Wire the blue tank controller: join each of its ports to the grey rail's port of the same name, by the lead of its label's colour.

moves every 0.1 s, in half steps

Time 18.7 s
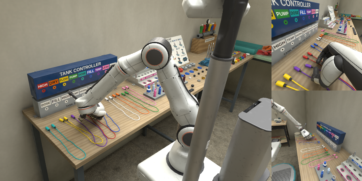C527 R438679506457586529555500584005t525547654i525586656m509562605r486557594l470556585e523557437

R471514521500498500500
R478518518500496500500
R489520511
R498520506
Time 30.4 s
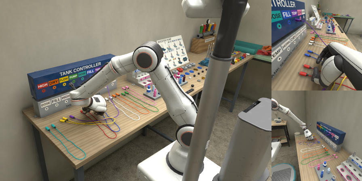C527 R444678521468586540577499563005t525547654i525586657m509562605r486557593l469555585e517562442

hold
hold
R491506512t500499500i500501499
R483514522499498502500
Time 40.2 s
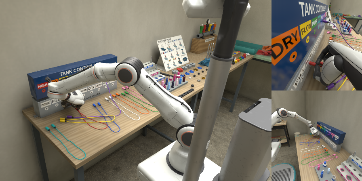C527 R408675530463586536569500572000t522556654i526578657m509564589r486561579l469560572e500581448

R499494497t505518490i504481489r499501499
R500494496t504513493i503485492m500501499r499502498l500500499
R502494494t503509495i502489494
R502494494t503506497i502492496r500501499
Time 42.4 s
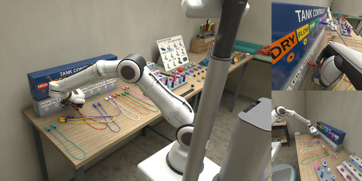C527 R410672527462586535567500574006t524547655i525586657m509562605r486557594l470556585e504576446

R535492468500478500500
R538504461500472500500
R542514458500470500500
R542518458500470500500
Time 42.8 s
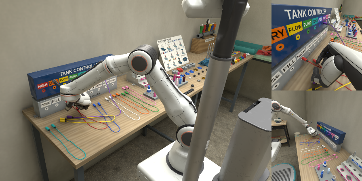C527 R417673519456585527551499586006t524547655i525586657m509562605r486557594l470556585e514565442

R538518461498470499500
R532514465498472499500
R525512473498478499500
R521512478498484499500
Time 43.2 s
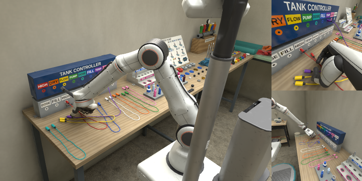C527 R423677511451586517533499595006t524547655i525586657m509562605r486557594l470556585e522559440

R513506488
hold
hold
hold
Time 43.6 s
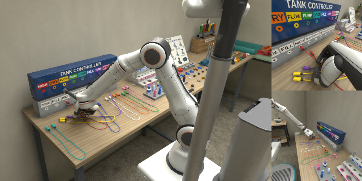C527 R425678509451586515529500596006t524547655i525586657m509562605r486557594l470556585e524558440

R487502501500502500500
R471508504
R463514503500504500500
R464516504
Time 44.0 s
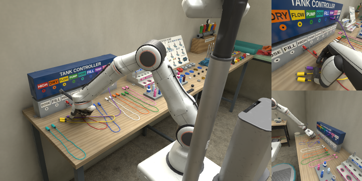C527 R419680510452586516531500595006t524547655i525586657m509562605r486557594l470556585e519561441

R473520503502504501500
R485522501501504503500
R494520500
R500514500
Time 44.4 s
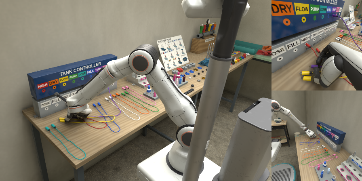C527 R414685510451586518534500594006t524547655i525586657m509562605r486557594l470556585e513565442

R504508500500500500500
hold
hold
Rt499499501r500501501
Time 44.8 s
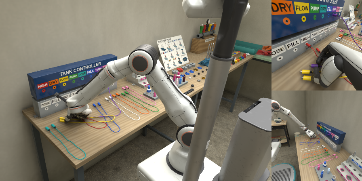C527 R414685510451586517533500594005t525548654i525587657m509562605r486557593l470556585e513566442

Rt499504501i500495500
hold
Rt499500500i501495500
R504508501t500498500i501494500
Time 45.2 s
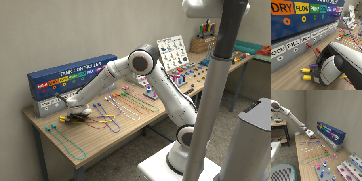C527 R414685510451586517533500594002t525550655i526583657m509562605r486557594l470556585e513566442

hold
Ri500494500
Rt499503500i500497498r500500499
Rt500509497i501492495m500500496r500500496l500500497
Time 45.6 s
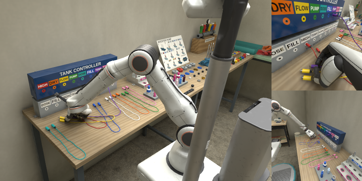C527 R414685510451586517534500594001t525548654i526579658m509562605r486557594l470556585e513566442

Rt501514495i503488492m500499495r500500496l501500496
Rt501514494i503487493m500500495r500500496
Rm500500495r500500496l501501496
Rm500500496r500500496
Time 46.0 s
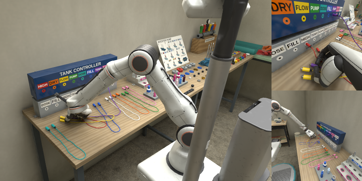C527 R414685510451586517534500594000t526550654i528578656m509562599r486557589l470556580e513566442

Rm500500496r500501496l501501497
Rm500500496r500501496l500501497
R504500501m500500496r500501496l500501497
R506492500m500500496r499501496l500501497
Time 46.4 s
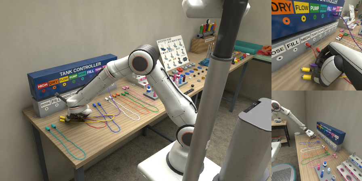C527 R415685510451586517534500594000t526550654i528578656m509562594r486558584l470558576e513566442

R507482498500502500500
R507470498500506500500t500512495i500489494m500501497r499501497l500501498
R507460498500512500500t500508497i500492496r500502498l500501498
R506452496500516500500t500507497i501493497m500502498r500502498
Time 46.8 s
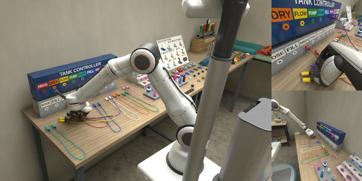C527 R416680510452586520538500592000t525550655i526578657m509563590r486559580l469559573e515564440

R506446500500516500500i501493497r500502499
R512444509500516500500t500509497i501492496
R520450527500518500500t500510496i501491495
R534464547500518500500t501512495i502489494
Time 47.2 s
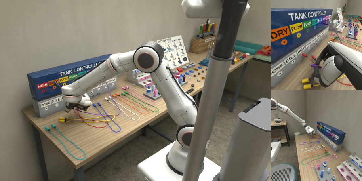C527 R418668512455586526550500587000t525550655i526578657m509564589r486561580l469559572e518561439

R544484564500518500500t501513494i502488493
R547496573500516500500t501509496i502491496
R539510572500516500500t500506497i501494497
R521524563502518501500
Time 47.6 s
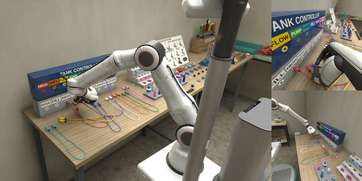C527 R427667528459586530560501580000t525550655i526578657m509564589r486561580l469559572e519562444

R496532550503518499500t500508497i501492496
R480530537503514499500t501509496i502491495
R474520529502510501500t501511495i502490494
R477510521t501512494i502489493
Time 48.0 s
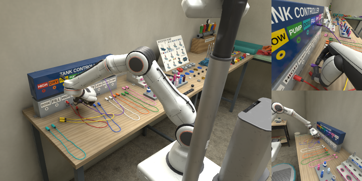C527 R424674537463586535568500573000t525550655i526578657m509564589r486561580l469559572e510571450

R484502515t501513494i503487493
Rt501514493i503487492
Rt501510495i502490495
R503498499t500507497i500494497r499501499
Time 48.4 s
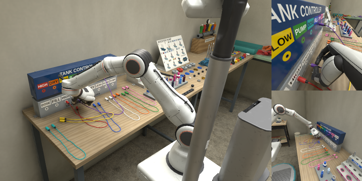C527 R422674539463586536569500573000t525550655i527577657m509564589r486561580l469559572e508573451

hold
hold
R497496507498502499500
R492494516497506497500i501493496
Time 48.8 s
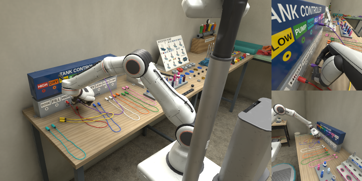C527 R421674540463586536569500572000t525550655i527578657m509564589r485561579l469559572e508574451

R489496517
R489498513
R490494509t501509496i501492496
R492492505t501507496i501493496
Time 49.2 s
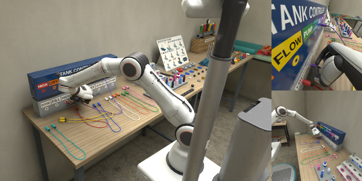C527 R419674543465587535571500571000t524550655i526578657m509564589r485561579l469559572e505577453

R489492507t501509496i501491495
R489496507t502510495i502490494
R492498505t502512495i502488493
Rt503513494i503487492
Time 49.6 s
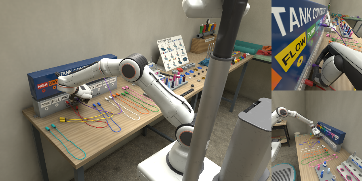C527 R417674544465587535571500571000t523551654i526578657m509564589r485561579l469559572e504579454

Rt503514493i503485491
Rt504515493
hold
Rt503512495i502487493
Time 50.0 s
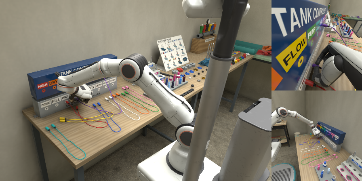C527 R417674544465587536571500571000t523551654i526578657m509564589r485561579l469559572e504579454

R500496500t501505498i501495497
R501496498t500499500i500501500l500500501
Rt500498500l500500501
R503496499t500497500i500502500l501500500
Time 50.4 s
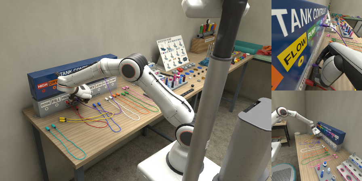C527 R417673544465587536571500571001t523550654i526580658m509564589r485561579l468559573e504578454

R508502495t500497500i500502500l501500500
R514506490501498503500i499503500
R518508487501496503500t500499500
R519508488501496503500t501501500i500502499m500499502r500499501l500499501
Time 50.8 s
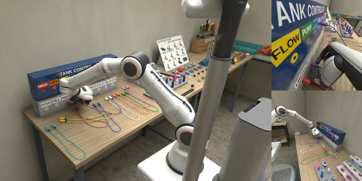C527 R419675542463586535569500572005t523547654i525583658m509564589r485561579l469559572e506576453

R514506492i500502499m500499508r500498506l501497504
R506500496500498500500m500497511r500498505l502496506
Rt501501500m500498510r500498509l501498507
Rm500498506r500500505
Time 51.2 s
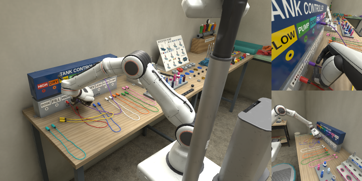C527 R420676541462586535568500573003t524549654i525585657m509561601r485558588l469555580e507575452

Rt501502501i500497500m499501506r500498508l501500506
Rt500505500i500495500
Ri500495500
Rt500504500i501494500r500500501
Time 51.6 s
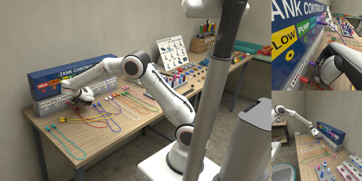C527 R420676541462586535568500573000t524553655i526581657m509562605r486557594l470555584e507575452

Rt500503500i501494499
Rt500503500i500497499
R502498501t501506497i501492496m500500499r500501498l500500499
Rt502514492i503484491m500500496r500500496l501501497
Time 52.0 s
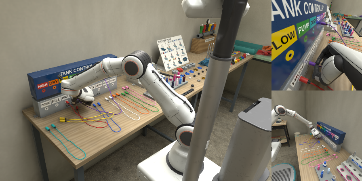C527 R420676541462586535568500573000t524555655i526578657m509561604r486557593l469555584e507575452

Rt504521488i505478486m500500495r500500496l501501496
Rm500500495r500500496l501501496
Rt504522487i505479486m500500496r500500496l501501496
Rm500500496r500501496
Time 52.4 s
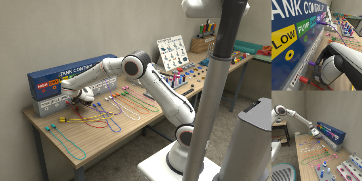C527 R420676541463586535568500573000t524555655i526577657m509562598r486557587l470557578e507575452

Rt504523487i505478486m500500496r500501496l500501497
Rt504524486i505477485m500500496r500501496l500501497
R502494501m500500496r500501496l500501497
R497494501m500500496r500501496l500501497
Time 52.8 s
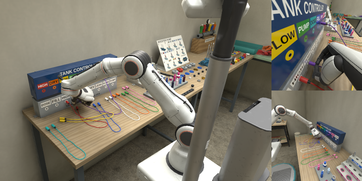C527 R420676541463586535568500573000t524555655i526577657m509562593r486558582l469558575e507575452

R494492504m500501497l500501497
R489492507m500501497r499502498l500501498
R486490508
R486490510
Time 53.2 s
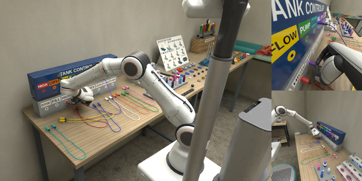C527 R419676541463586535569500573000t523556654i526577657m509563589r485560580l469559572e506576453

R486492510
hold
hold
R493494502t505522487i505478486m500501500r500501499
R499494497t504518490i504481489m500502499r500502498l500500499
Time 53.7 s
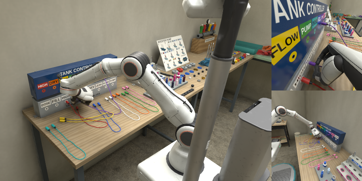C527 R419676542463586535569500572000t523556654i526577657m509563589r485560580l469559572e506576453

R501494496t503514493i503485492m500502498l500501499
R502494494t502510495i502489495r500501498
R502494494t502507496i502492496r500500499
Rt501506497i501493497m500499501l501499500
